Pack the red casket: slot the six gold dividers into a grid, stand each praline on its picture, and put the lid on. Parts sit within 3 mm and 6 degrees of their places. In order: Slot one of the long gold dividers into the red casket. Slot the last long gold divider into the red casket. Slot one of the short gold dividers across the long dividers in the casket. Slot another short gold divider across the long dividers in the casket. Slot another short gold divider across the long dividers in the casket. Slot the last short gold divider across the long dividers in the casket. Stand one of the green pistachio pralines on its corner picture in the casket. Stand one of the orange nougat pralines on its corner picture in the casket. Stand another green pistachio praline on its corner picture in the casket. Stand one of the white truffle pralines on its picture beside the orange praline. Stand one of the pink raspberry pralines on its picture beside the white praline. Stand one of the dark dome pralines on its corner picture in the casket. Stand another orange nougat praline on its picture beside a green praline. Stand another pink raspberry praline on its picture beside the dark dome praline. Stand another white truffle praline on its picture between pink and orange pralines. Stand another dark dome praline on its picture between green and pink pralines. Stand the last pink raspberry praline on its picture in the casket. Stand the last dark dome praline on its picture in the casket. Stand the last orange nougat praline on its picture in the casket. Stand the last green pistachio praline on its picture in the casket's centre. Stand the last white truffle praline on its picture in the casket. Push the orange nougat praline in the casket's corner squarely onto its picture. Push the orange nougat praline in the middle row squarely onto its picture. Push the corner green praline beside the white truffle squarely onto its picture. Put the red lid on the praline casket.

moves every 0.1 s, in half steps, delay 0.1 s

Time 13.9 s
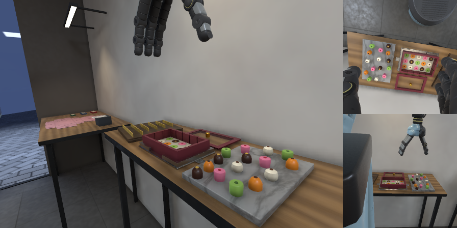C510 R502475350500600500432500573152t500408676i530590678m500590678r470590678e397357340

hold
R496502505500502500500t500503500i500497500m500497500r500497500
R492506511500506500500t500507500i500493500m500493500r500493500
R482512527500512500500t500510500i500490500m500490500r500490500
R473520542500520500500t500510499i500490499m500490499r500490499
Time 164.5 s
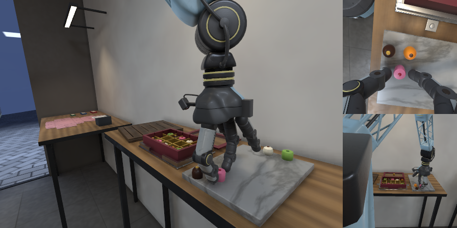C510 R525546334502600502572498570031t500472676i530625657m500526678r470624657e446390336

R500500500t500505500m500496500
Rt500505500m500496500
Rt500501500m500499500
Rt500503498i500496503m500495498r500497503
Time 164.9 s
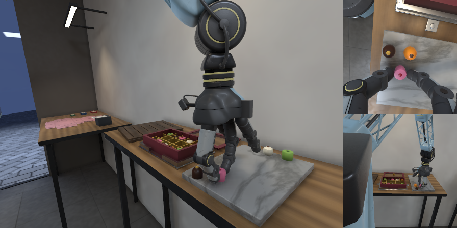C510 R524546334502600502572498570022t500477676i530625657m500523678r470624657e446391336

Ri500493506m500494498r500493506
Rt500505498i500493506m500493498r500493506
R500492500t500504499i500492506r500493505
R500478500i500492506m500495499r500494505
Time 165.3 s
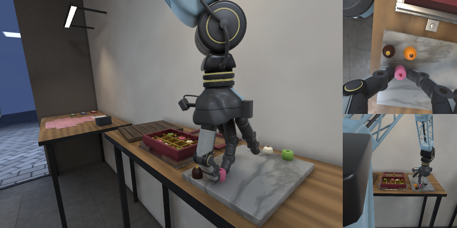C510 R525546334502600502572498570021t500478675i530619662m500522678r470619662e446391336

R496460509i500493505r500494504
R489444524i500494504r500495504
R483448550500498500500r500499501
R474470578r500499501
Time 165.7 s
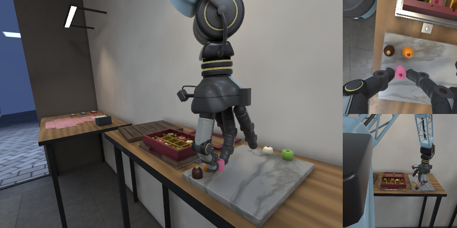C510 R524539336502600502572497570020t500478676i530611668m500522678r470612667e442386337

R468492596r500502498
R466502602r500503498
R468500596r500502498
R469500587r500499501
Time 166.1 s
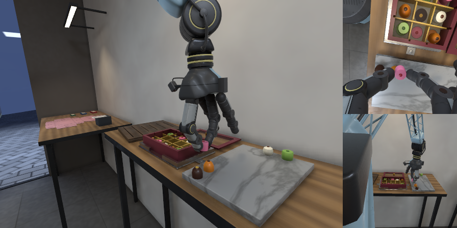C510 R518536353502600502571498570020t500478676i530609669m500522678r470613666e437382346

R475500574r500499501
R478502559502498501500
R486504542r500502498
R492508527
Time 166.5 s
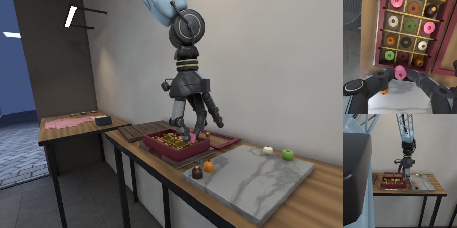C510 R512536369502600502571498570020t500478676i530609669m500522678r470614666e435380355

R495508514
hold
hold
hold
